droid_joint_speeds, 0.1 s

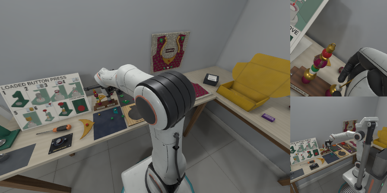R joints -13 6 108 -29 35 21, 660 115 76, 4 0 -100, 100 -6 4, 12, tips 24 43 155, 25 90 156, 9 62 105, -14 57 94, -30 55 85. Torso joints 340. Base. Camera 16 119 595, 67 -34 -66, -45 -89 0

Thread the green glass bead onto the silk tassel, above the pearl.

[0.00, -0.11, -0.26, 0.09, 0.41, -0.35, 0.91, 0.000, 0.000, 0.000, 0.000, 0.000, 0.000, 0.000, 0.000, 0.000, 0.000, 0.000, 0.000, 0.000, 0.000, 0.000, -0.001, 0.000, 0.000, 0.00]
